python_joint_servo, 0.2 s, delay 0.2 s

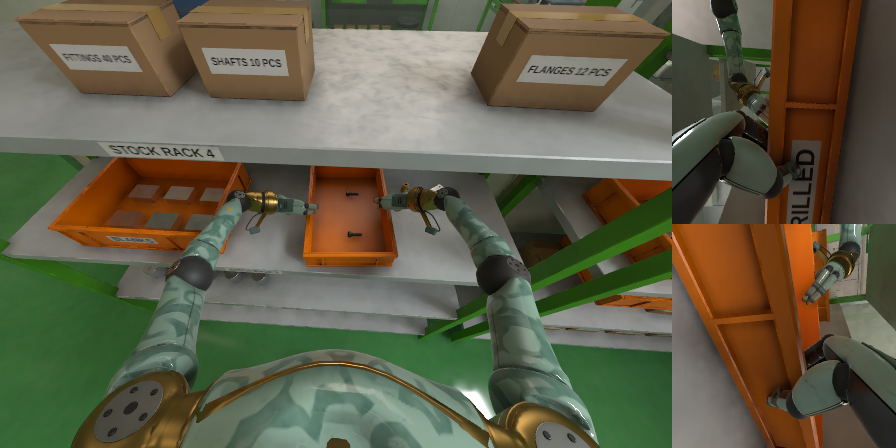R joints 72 25 101 39 -53 -47 -112, 578 -112 439, 56 12 -82, -2 99 13, 0, tips 12 34 104, 18 43 105, 3 45 105. L joints 60 28 127 43 124 62 53, 544 108 448, 57 -39 -72, 24 92 -31, 0, tips 15 -36 102, 16 -47 104, 5 -47 102. Torso joints 795. Camera 132 5 974, 57 4 -82, 6 -100 0
right.servo_j([1.265, 0.428, 1.770, 0.688, -0.919, -0.817, -1.948])
right.gripper.move(0.000)
right.move_thumb(0.012, 0.034, 0.104)
right.move_index(0.018, 0.043, 0.105)
right.move_middle(0.003, 0.045, 0.105)
left.servo_j([1.043, 0.488, 2.216, 0.752, 2.167, 1.081, 0.923])
left.gripper.move(0.000)
left.move_thumb(0.015, -0.036, 0.102)
left.move_index(0.016, -0.047, 0.104)
left.move_middle(0.005, -0.047, 0.102)
torso.move(0.795)

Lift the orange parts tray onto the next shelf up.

right.servo_j([1.266, 0.418, 1.771, 0.669, -0.917, -0.824, -1.954])
right.gripper.move(0.006)
right.move_thumb(0.012, 0.029, 0.104)
right.move_index(0.018, 0.048, 0.105)
right.move_middle(0.003, 0.050, 0.105)
left.servo_j([1.045, 0.473, 2.220, 0.723, 2.172, 1.093, 0.901])
left.gripper.move(0.006)
left.move_thumb(0.015, -0.032, 0.102)
left.move_index(0.016, -0.051, 0.105)
left.move_middle(0.005, -0.052, 0.103)
